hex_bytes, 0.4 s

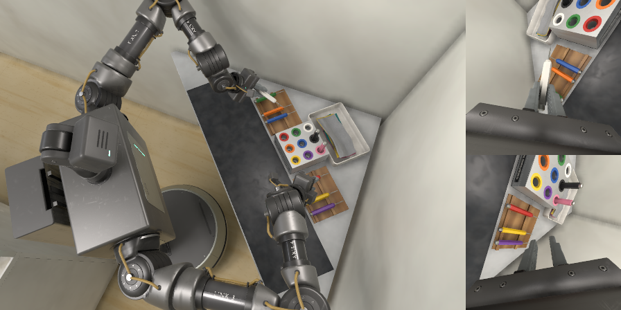R 203 979 265, 56 70 44, 26 -65 71, 25. L 51 993 622, 68 71 17, -57 66 -49, 16. Base. Camera 1969, -5 93 35, 100 6 0

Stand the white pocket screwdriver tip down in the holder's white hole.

7677497CB81279DB79C628D27AF7B47F883BB9BE82800800800
